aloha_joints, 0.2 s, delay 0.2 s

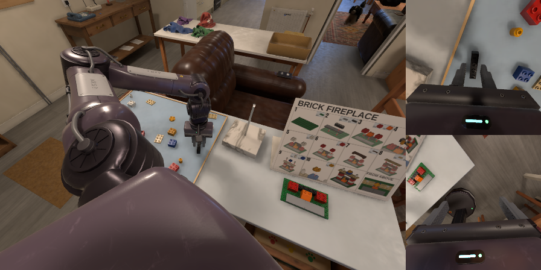R joints -23 141 32 102 -76 43 138, 471 -302 353, 3 -2 -100, -9 -100 1, 110. L joints 105 89 -126 111 -70 -8 -19, 344 429 41, 0 0 -100, -77 63 0, 30. Torso joints 772. Base. Head 54 50. Camera 99 63 638, 37 51 -77, 81 -59 0
[1.830, 1.560, -2.204, 1.944, -1.219, -0.131, -0.326, 0.28, -0.395, 2.468, 0.562, 1.773, -1.319, 0.746, 2.414, 1.00, 0.772, 0.000, 0.000, 0.000, 0.941, 0.881]

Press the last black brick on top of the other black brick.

[1.803, 1.545, -2.218, 1.930, -1.177, -0.137, -0.329, 0.28, -0.389, 2.473, 0.562, 1.767, -1.326, 0.756, 2.406, 1.00, 0.768, 0.000, 0.000, 0.000, 0.940, 0.880]
